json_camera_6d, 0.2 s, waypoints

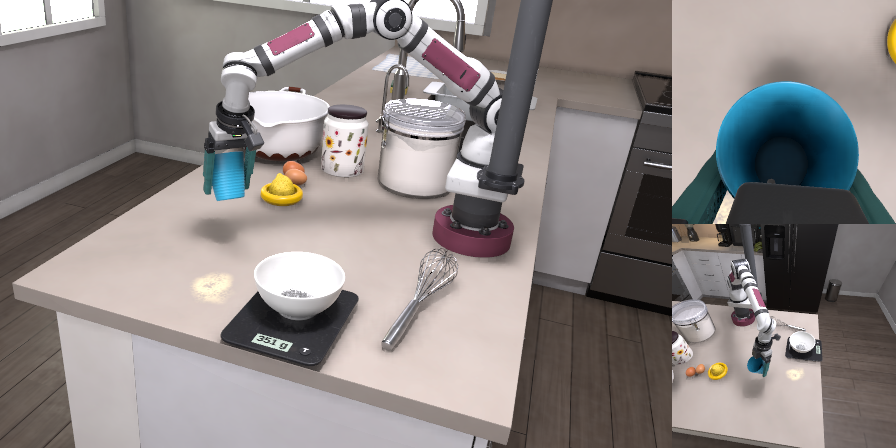R -215 -77 1259, -20 76 61, 87 -15 47, 68. Camera 625, 8 -89 -44
{"arm": {"position": [-0.215, -0.077, 1.259], "rotation": [-0.456, -0.626, 0.633, 0.868, -0.155, 0.472], "gripper": 0.068}}

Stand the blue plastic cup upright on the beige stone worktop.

{"arm": {"position": [-0.229, -0.076, 1.288], "rotation": [-0.419, -0.748, 0.515, 0.866, -0.158, 0.475], "gripper": 0.058}}
